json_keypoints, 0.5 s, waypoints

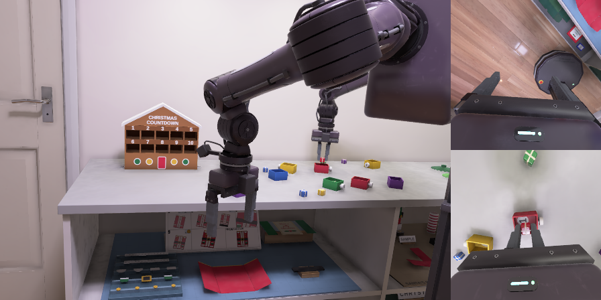R 493 -474 63, 0 0 -100, -85 -52 0, 20. L 270 388 72, 0 0 -100, 0 -100 0, 110. Base. Camera -180 930 372, 65 -73 -20, -74 -67 6
{"right": {"points": [493.5, -474.2, 183.5, 510.2, -463.9, 63.4, 476.0, -484.7, 63.6]}, "left": {"points": [270.6, 387.9, 191.9, 270.3, 322.8, 72.0, 270.3, 452.8, 71.9]}, "base": [0.0, 0.0, 0.000]}

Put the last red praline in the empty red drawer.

{"right": {"points": [493.2, -476.3, 143.2, 517.3, -462.0, 23.3, 470.0, -490.2, 23.1]}, "left": {"points": [271.0, 387.8, 191.7, 270.6, 322.7, 71.8, 270.6, 452.7, 71.7]}}
